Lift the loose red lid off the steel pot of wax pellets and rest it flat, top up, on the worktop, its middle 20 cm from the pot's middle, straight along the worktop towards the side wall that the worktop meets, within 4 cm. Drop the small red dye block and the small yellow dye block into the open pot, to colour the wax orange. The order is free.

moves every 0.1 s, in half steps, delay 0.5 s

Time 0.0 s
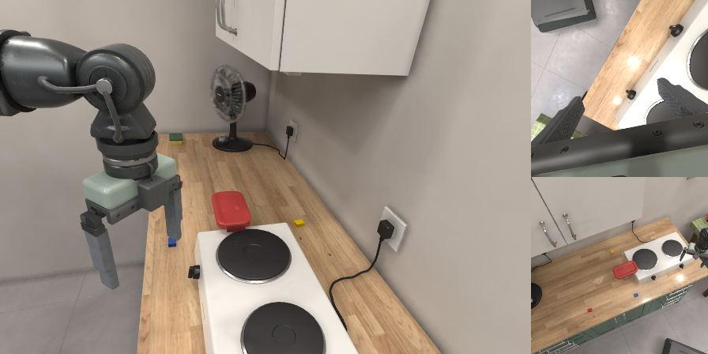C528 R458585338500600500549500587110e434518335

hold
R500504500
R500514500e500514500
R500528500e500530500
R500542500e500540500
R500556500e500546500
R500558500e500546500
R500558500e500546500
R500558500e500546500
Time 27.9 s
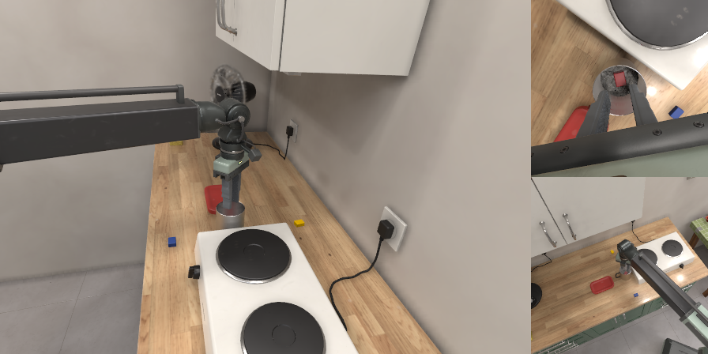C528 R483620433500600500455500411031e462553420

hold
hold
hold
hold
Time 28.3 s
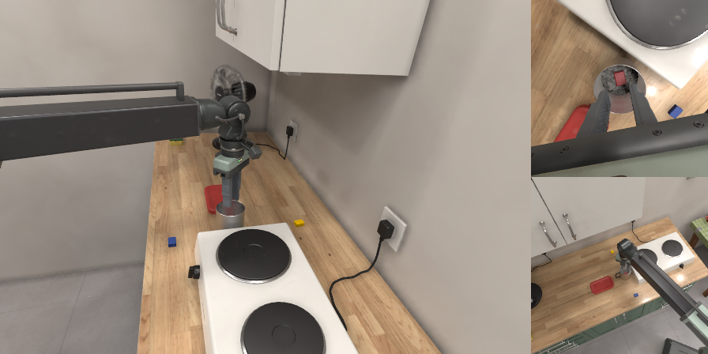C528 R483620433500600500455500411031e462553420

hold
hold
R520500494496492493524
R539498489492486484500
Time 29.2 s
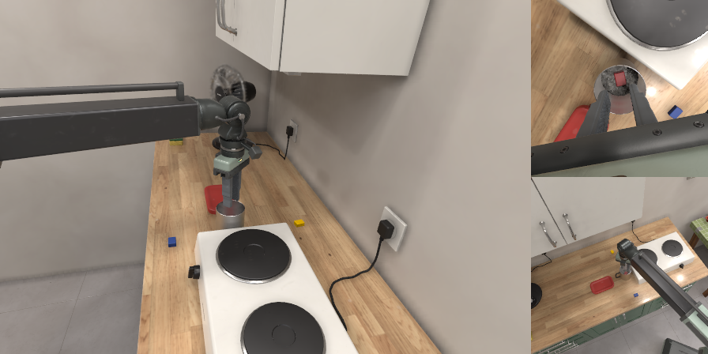C528 R487620432505600497460500408031e462553421

R576476513492476468500
R573472519495476469500
R571468524498476470500
R570462531500476469500
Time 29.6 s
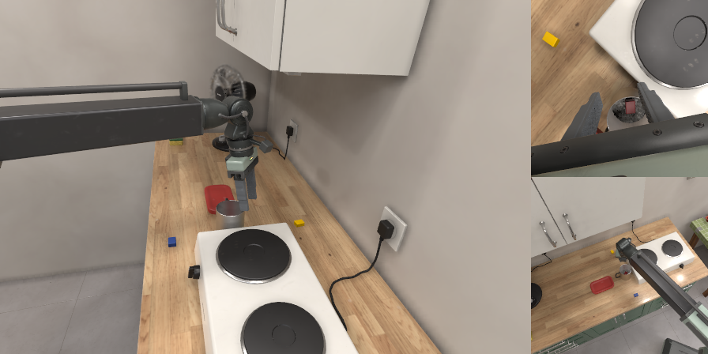C528 R502618431524597493475500403055e464553422

R568460537500476469500
R564458541500476469500
R560454546501476468500
R555450550503476467500
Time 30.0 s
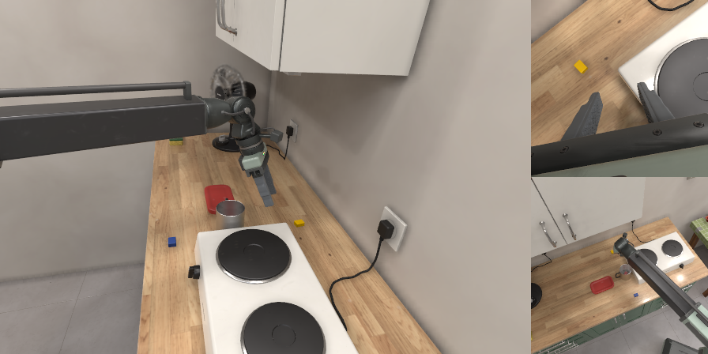C528 R515614434543590495490499401055e465553424

R549450551504478469500
R539456545505480475500
R526466534506486481500
R514480518503492489500
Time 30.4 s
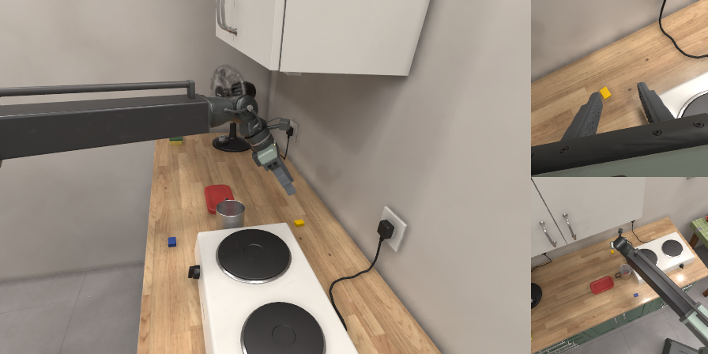C528 R529606442561579503507499400055e467553426

hold
hold
hold
hold
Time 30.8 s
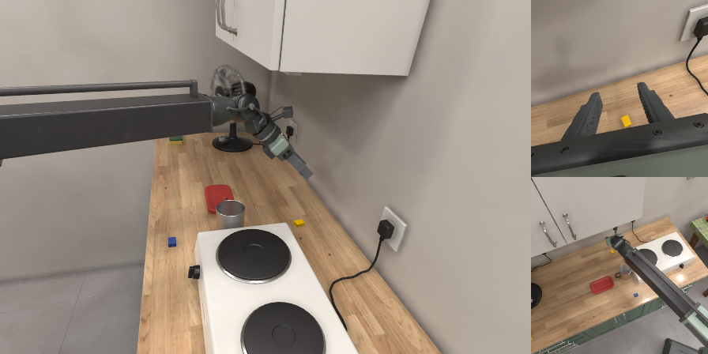C528 R539596452574565516522499402055e468553427

hold
R500502500
R500510500e499512498
R500522500e497524499
R500534500e499536498
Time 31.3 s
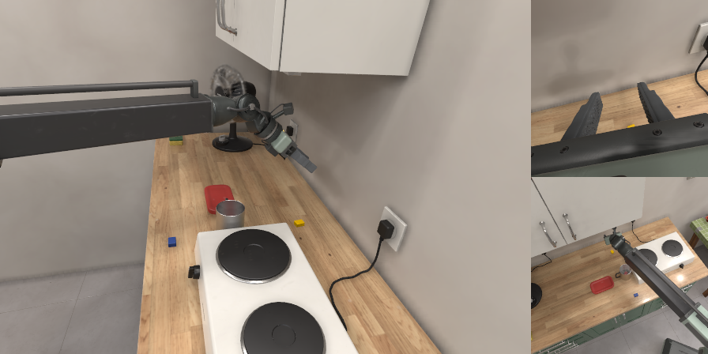C528 R539596453575564518523499403055e468553428

R500544500e502540499
R500554500e504546500
R500558500e504548500
R500554500501500497500e503546501
R500554500e502546499
R500552500e502546499
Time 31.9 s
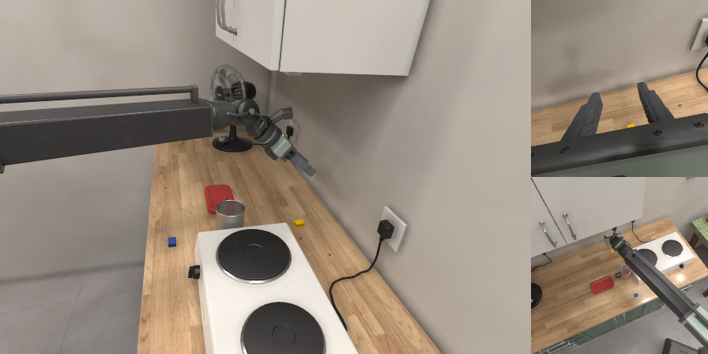C528 R539601453575563518523499403055e468559427

R500550500e500546500
R500552500e500546500
R500552500e500546500
R500554500e502546499
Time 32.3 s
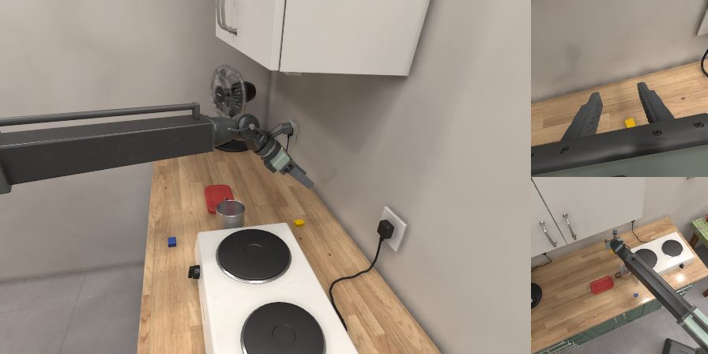C528 R539611453574564518523500403055e469570428

R500550500e500546500
R500552500e500546500
R500552500e500546500
R500552500e500546500
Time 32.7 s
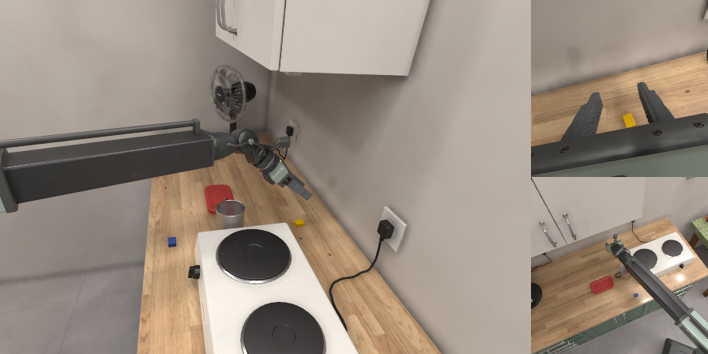C528 R539623453574564518523500403055e469579428

R500552500e500546500
R500548500e497546499
R500538500e495546498
R500524500e495532498
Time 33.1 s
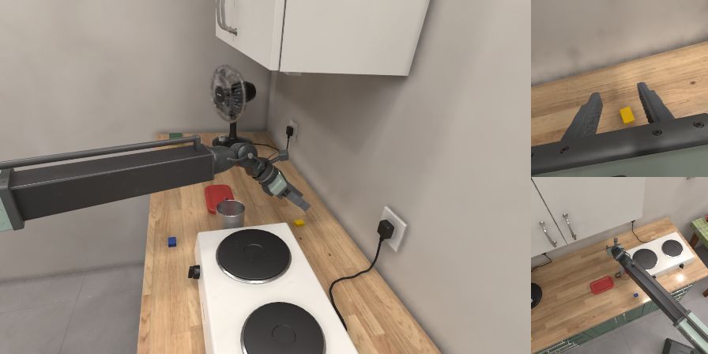C528 R539631453574565518523500403055e469589428

R497510499
hold
hold
hold
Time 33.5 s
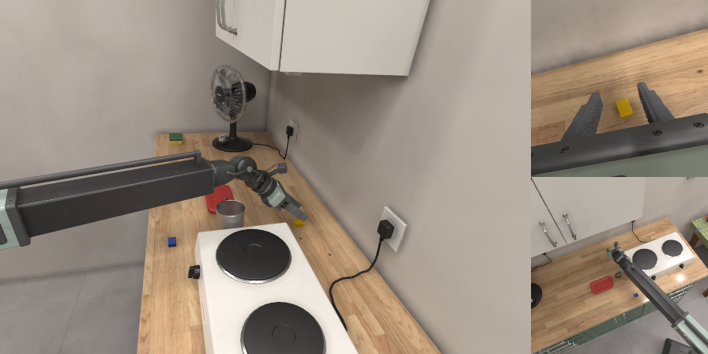C528 R540642453575563518523500403055e468599427

hold
hold
hold
hold
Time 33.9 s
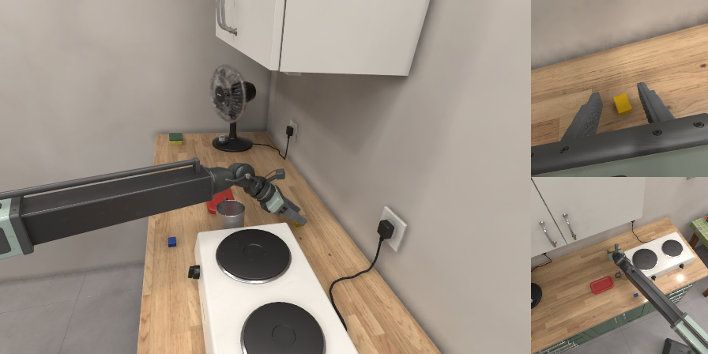C528 R539643453576563518523500403055e468601427

hold
hold
hold
hold
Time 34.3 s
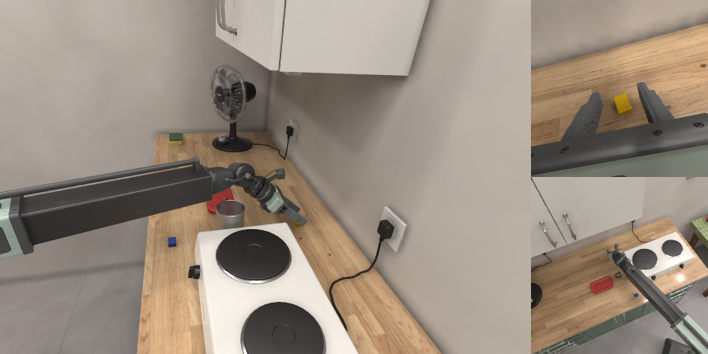C528 R539643453576563518523500403055e468601427

R500508500e500508500
R500520500e500520500
R500528500e500528500
R500524500e500524500
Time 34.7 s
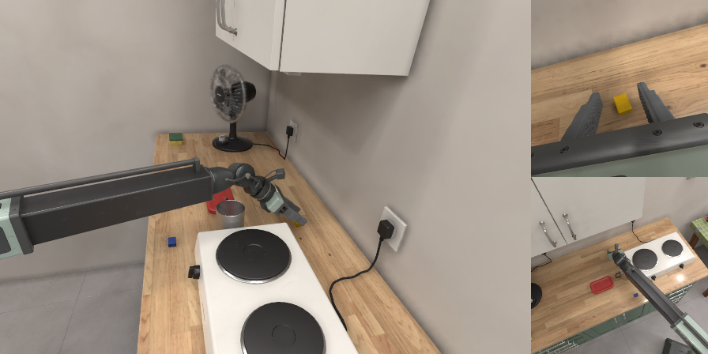C528 R539643453576563518523500403055e468601427

hold
hold
hold
hold
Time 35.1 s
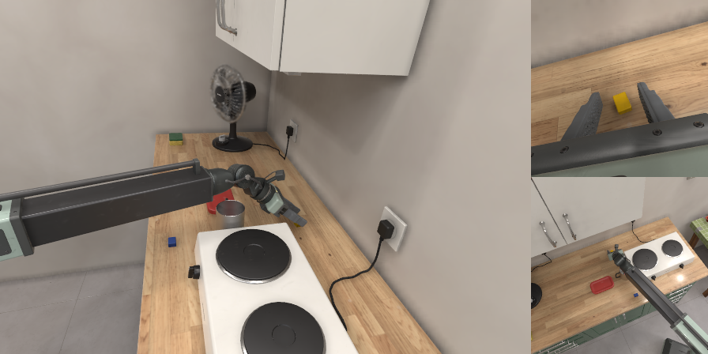C528 R539647453576563518523500403055e468604427

hold
hold
hold
hold
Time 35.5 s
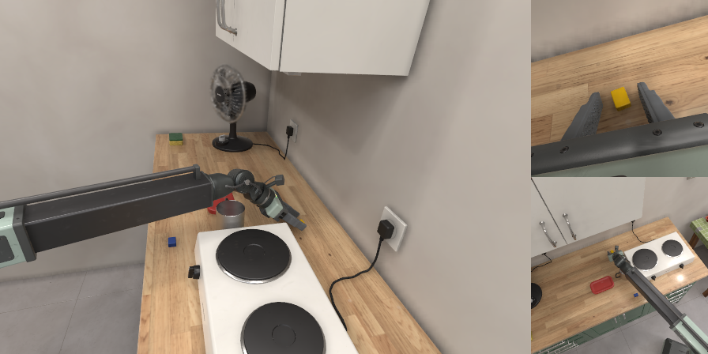C528 R539648453576563518523500403055e468606427

hold
hold
hold
R500500500500500500462
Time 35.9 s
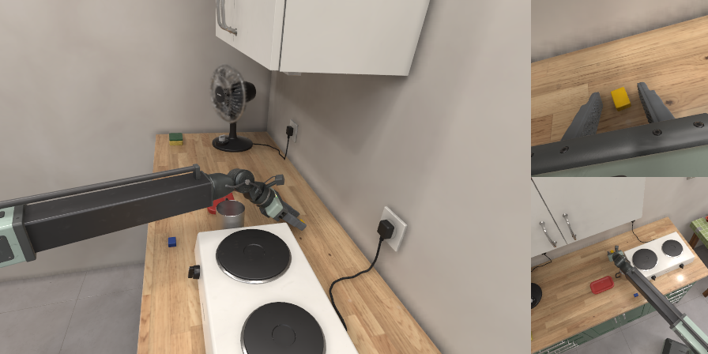C528 R539648453576563518523500403055e468606427

hold
hold
hold
hold
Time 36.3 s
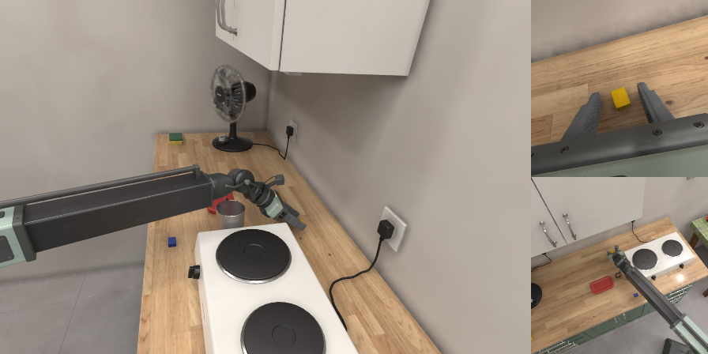C528 R539648453576563518523500403055e468606427

hold
hold
R500500500500500500494
hold
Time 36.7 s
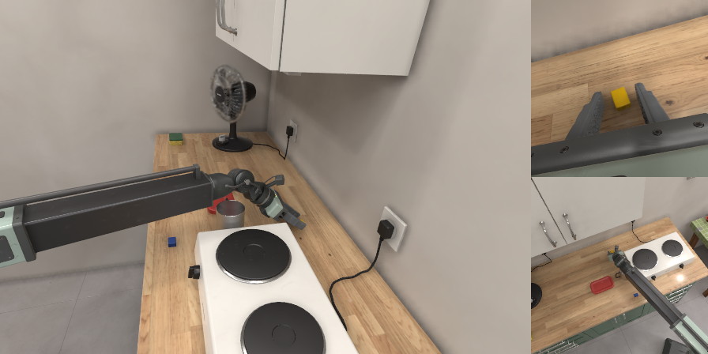C528 R539648453576563518523500403021e468606427

hold
hold
hold
hold
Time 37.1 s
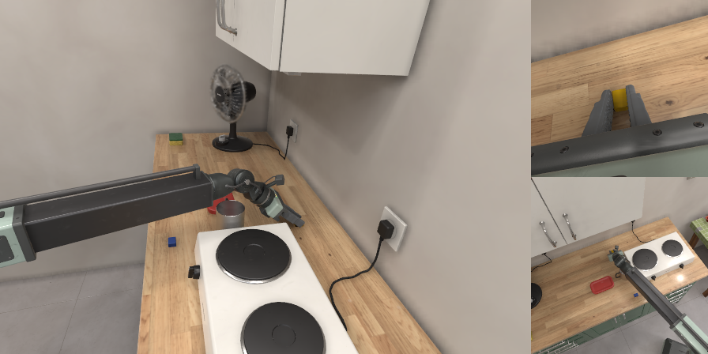C528 R539648453576563518523500403022e468606427

R500498500
R500492500e500492500
R500482500e502482499
R500472500e502472499
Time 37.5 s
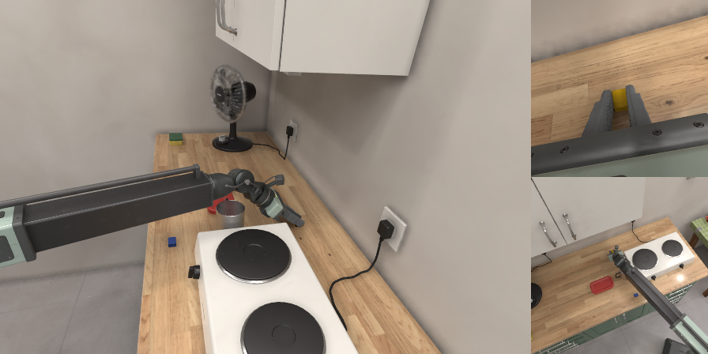C528 R539648453576563518523500403022e468606427

R500462500e500464500
R500452500e497456499
R500442500e495454498
R500440500e495452498
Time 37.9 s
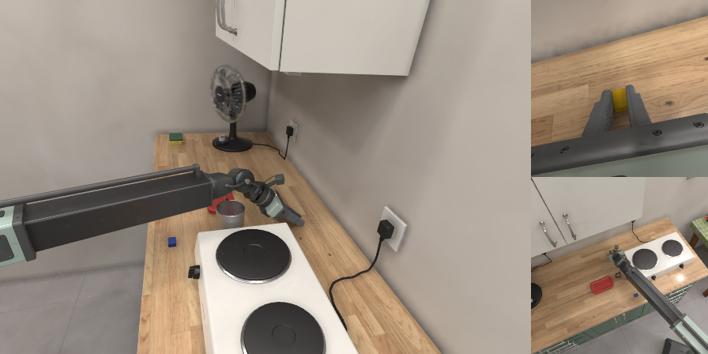C528 R539647453576563518523500403022e468604427

R500442500e496454497
R500446500e499454498
R500446500e499454498
R500448500e500454500
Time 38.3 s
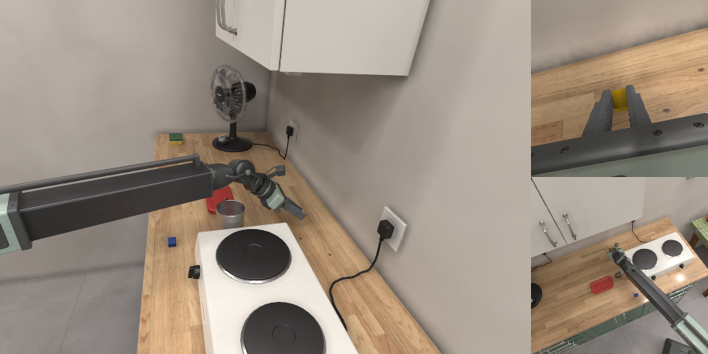C528 R539637453576562518523500403022e467596427

R500448500e500454500
R500448500e500454500
R500448500e500454500
R500446500e499454498
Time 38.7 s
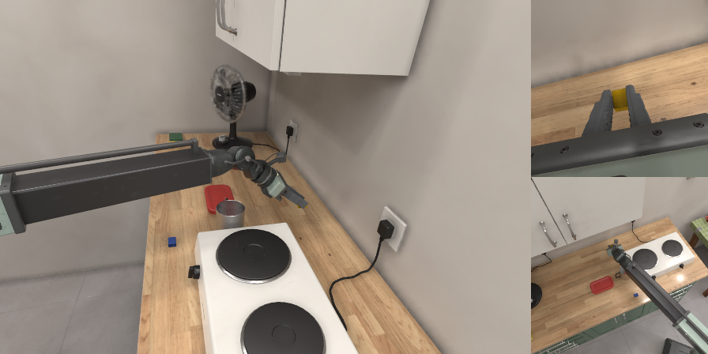C528 R539626453577562518523500403022e467586427

R500448500e499454498
R500448500e499454498
R500448500e499454498
R500448500e500454500
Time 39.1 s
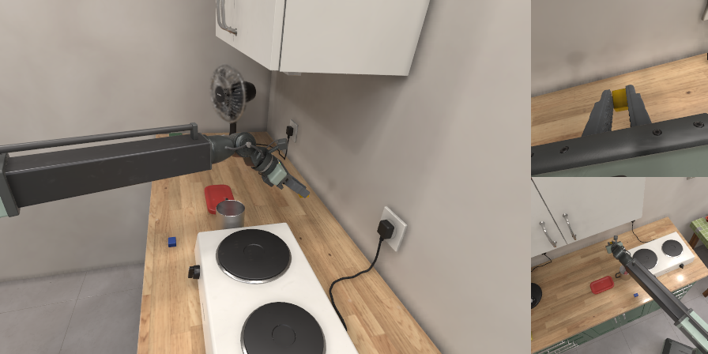C528 R539616453577562518523500403022e467576427

R500448500e499454498
R500448500e499454498
R500450500e500454500
R500456500e504454500
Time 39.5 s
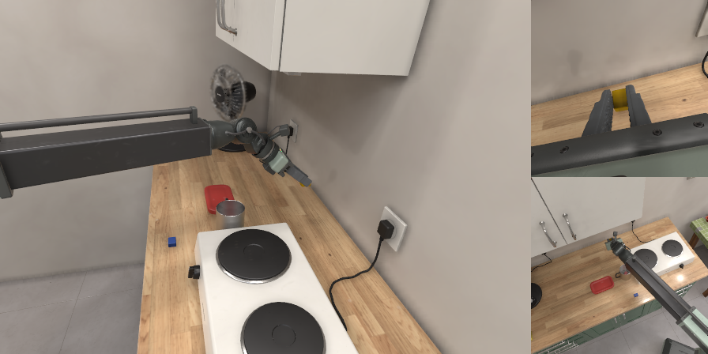C528 R539607453577562518523500403022e467566427

R500468500e504462500
R500480500e502476499
R500492500
hold
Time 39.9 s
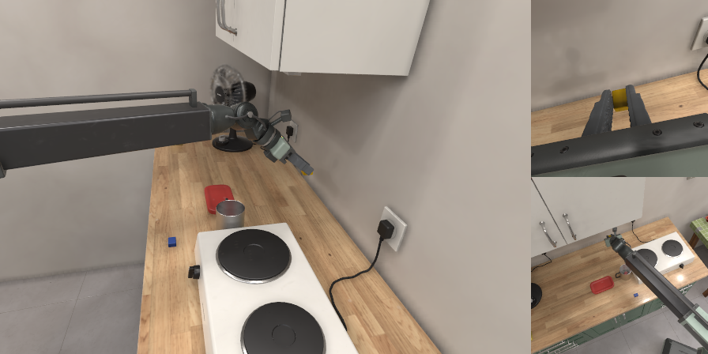C528 R539596453576562518523500403022e467556427

hold
hold
R480520492497500511500
R458540484494500523500
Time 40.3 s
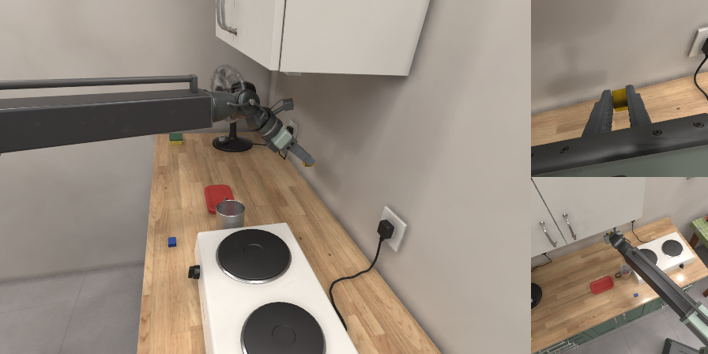C528 R539592453576563518523500403022e468550427

R439552477494500532500
R428558474492500538500
R422558471490500541500
R417556471490500541500
R413550471490500541500
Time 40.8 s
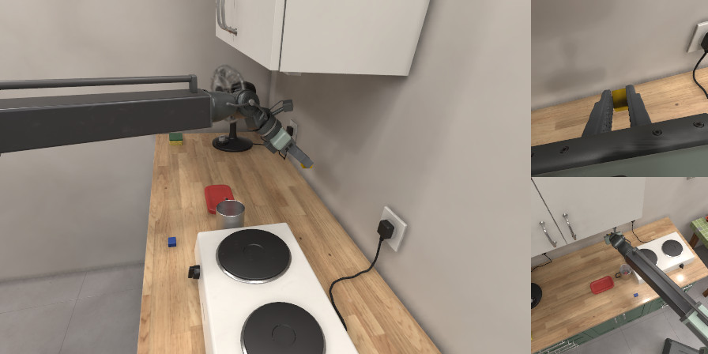C528 R535596451571568516523499403022e467550427

R408544471490500541500
R405536468490500541500
R404528466490500541500
R404522466490500541500
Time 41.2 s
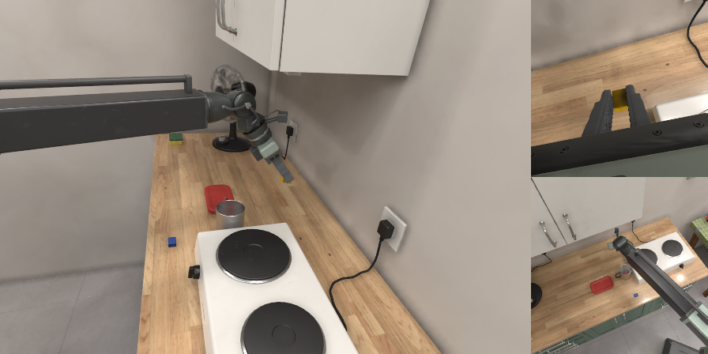C528 R520607446550586512523500403022e465550424

R403516469490500541500
R419510474492500533500
R443504482494500523500
R469502489496500513500
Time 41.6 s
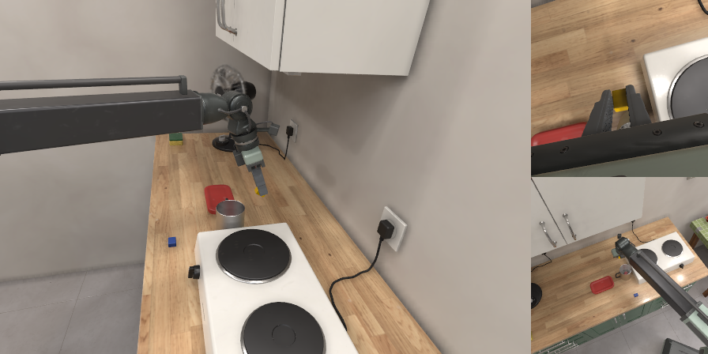C528 R498615438522598505524500403021e463550422

R489500497
hold
hold
hold
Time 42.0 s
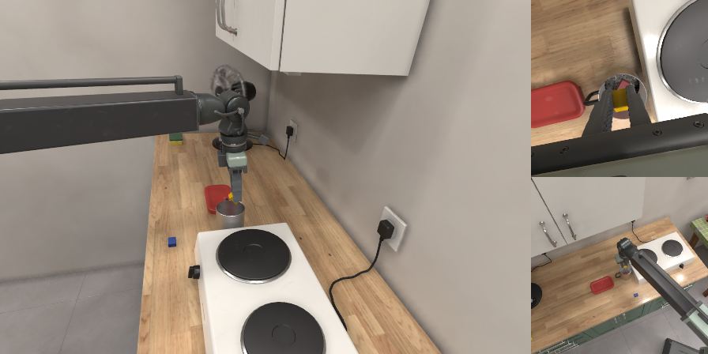C528 R484617434503600501524500403021e461550420

hold
hold
hold
hold
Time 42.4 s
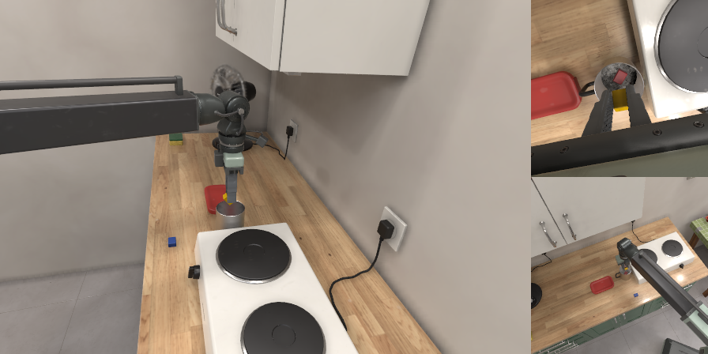C528 R483617433500600500524500403021e461550420

hold
hold
hold
hold
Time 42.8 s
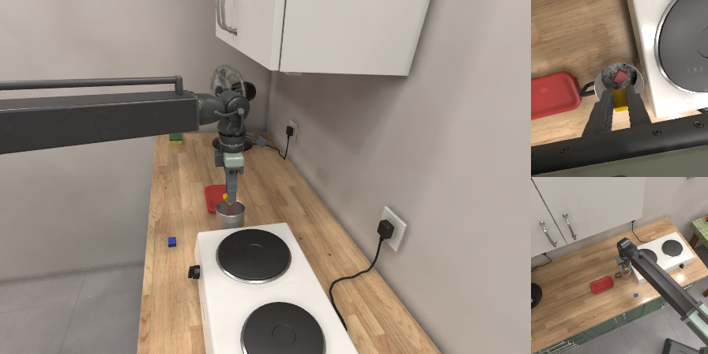C528 R483617433500600500524500403021e461550420

R500504500
R500518500e502518499
R500536500e502534499
R500548500e502546499
